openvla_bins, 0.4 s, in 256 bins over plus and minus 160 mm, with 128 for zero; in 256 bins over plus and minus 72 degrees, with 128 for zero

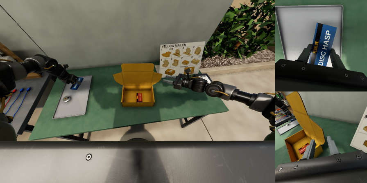R 210 -94 675, -79 -27 56, 56 -69 46, 36. L -534 -73 796, 3 34 94, 99 10 -7, 54. Base. Head 0 56. Camera 699, 0 -56 -83

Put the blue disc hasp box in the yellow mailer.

128 128 128 128 128 128 83 201 140 98 128 126 126 103 128 128 128 128 128
